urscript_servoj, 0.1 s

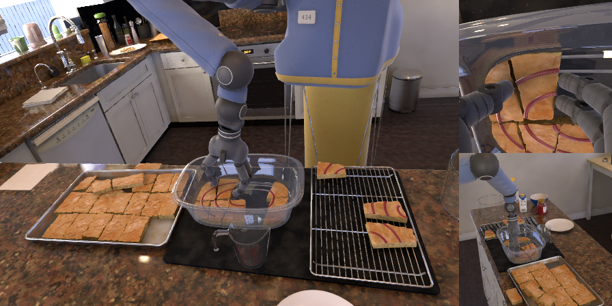R joints 109 21 -127 113 -69 2 77, 682 -136 46, 4 -22 -98, -17 96 -22, 53, tips 0 -38 177, 15 37 178, -15 37 178. Torso joints 785. Base. Camera 1230 297 615, -67 -49 -55, -50 85 -15
servoj([1.9037, 0.3641, -2.2143, 1.9720, -1.1975, 0.0369, 1.3398])
rq_move(166)
set_thumb([0.000, -0.038, 0.177])
set_index([0.015, 0.037, 0.178])
set_middle([-0.015, 0.037, 0.178])
set_torso([0.785])
set_base([0.000, 0.000, 0.0000])

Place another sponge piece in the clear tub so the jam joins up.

servoj([1.9067, 0.3653, -2.2115, 1.9733, -1.2002, 0.0413, 1.3441])
rq_move(165)
set_middle([-0.015, 0.038, 0.178])
set_base([0.000, 0.000, -0.0005])
